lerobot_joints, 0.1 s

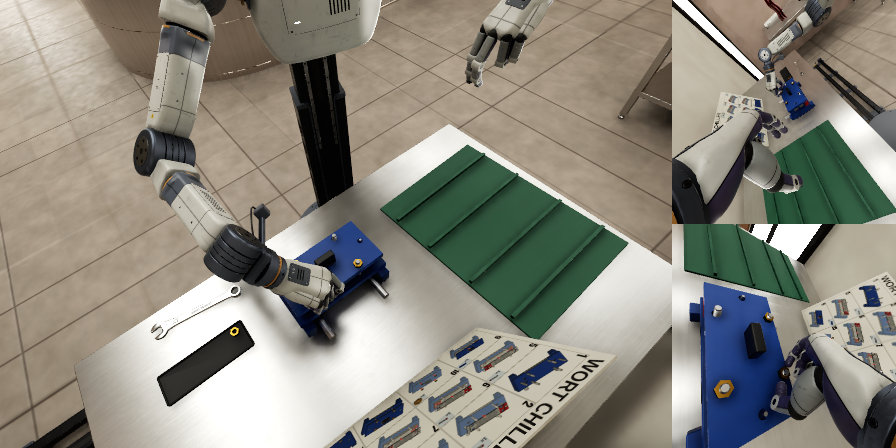R joints 39 33 -38 78 74 -70 -49, 589 -188 83, 0 -1 -100, 36 93 -1, 14, tips 17 27 107, 17 67 108, 6 43 71, -9 40 62, -21 39 56. L joints 106 83 -95 129 114 -64 -25, 388 242 347, 0 0 -100, -37 93 0, 70, tips 15 -5 125, 24 -89 125, 6 -89 125, -10 -40 66, -22 -40 59. Torso joints 839. Base. Camera 898 -171 745, -57 9 -82, 29 95 -10
{"right_j1.pos": 39.0, "right_j2.pos": 33.3, "right_j3.pos": -38.3, "right_j4.pos": 78.0, "right_j5.pos": 73.5, "right_j6.pos": -69.7, "right_j7.pos": -49.5, "right_grip.pos": 14, "right_thumb_x.pos": 17.1, "right_thumb_y.pos": 26.6, "right_thumb_z.pos": 106.7, "right_index_x.pos": 17.2, "right_index_y.pos": 66.8, "right_index_z.pos": 107.9, "right_middle_x.pos": 6.1, "right_middle_y.pos": 43.3, "right_middle_z.pos": 70.5, "right_ring_x.pos": -9.3, "right_ring_y.pos": 39.6, "right_ring_z.pos": 62.3, "right_little_x.pos": -20.8, "right_little_y.pos": 38.6, "right_little_z.pos": 55.9, "left_j1.pos": 106.5, "left_j2.pos": 83.0, "left_j3.pos": -94.7, "left_j4.pos": 128.6, "left_j5.pos": 113.5, "left_j6.pos": -63.6, "left_j7.pos": -24.7, "left_grip.pos": 73, "left_thumb_x.pos": 14.7, "left_thumb_y.pos": -4.5, "left_thumb_z.pos": 124.7, "left_index_x.pos": 23.6, "left_index_y.pos": -89.5, "left_index_z.pos": 125.4, "left_middle_x.pos": 6.3, "left_middle_y.pos": -89.2, "left_middle_z.pos": 125.4, "left_ring_x.pos": -9.7, "left_ring_y.pos": -40.4, "left_ring_z.pos": 65.8, "left_little_x.pos": -21.8, "left_little_y.pos": -39.5, "left_little_z.pos": 59.2, "t1.pos": 839.2, "forward.pos": 0.0, "left.pos": 0.0, "turn_left.pos": 0.0}

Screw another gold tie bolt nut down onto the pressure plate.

{"right_j1.pos": 48.5, "right_j2.pos": 27.6, "right_j3.pos": -42.8, "right_j4.pos": 61.5, "right_j5.pos": 83.5, "right_j6.pos": -85.1, "right_j7.pos": -81.7, "right_grip.pos": 13, "right_thumb_x.pos": 17.1, "right_thumb_y.pos": 26.9, "right_thumb_z.pos": 106.4, "right_index_x.pos": 17.1, "right_index_y.pos": 67.3, "right_index_z.pos": 108.2, "right_middle_x.pos": 6.1, "right_middle_y.pos": 43.2, "right_middle_z.pos": 73.4, "right_ring_x.pos": -9.3, "right_ring_y.pos": 39.3, "right_ring_z.pos": 63.8, "right_little_x.pos": -20.9, "right_little_y.pos": 39.3, "right_little_z.pos": 58.6, "left_j1.pos": 106.5, "left_j2.pos": 83.0, "left_j3.pos": -94.7, "left_j4.pos": 128.5, "left_j5.pos": 113.6, "left_j6.pos": -63.6, "left_j7.pos": -24.8, "left_grip.pos": 73, "left_thumb_x.pos": 14.6, "left_thumb_y.pos": -4.6, "left_thumb_z.pos": 124.8, "left_index_x.pos": 23.6, "left_index_y.pos": -90.0, "left_index_z.pos": 125.4, "left_middle_x.pos": 6.2, "left_middle_y.pos": -89.8, "left_middle_z.pos": 125.4, "left_ring_x.pos": -9.7, "left_ring_y.pos": -40.4, "left_ring_z.pos": 65.8, "left_little_x.pos": -21.6, "left_little_y.pos": -39.5, "left_little_z.pos": 59.3, "t1.pos": 839.2, "forward.pos": 0.0, "left.pos": -0.1, "turn_left.pos": 0.0}
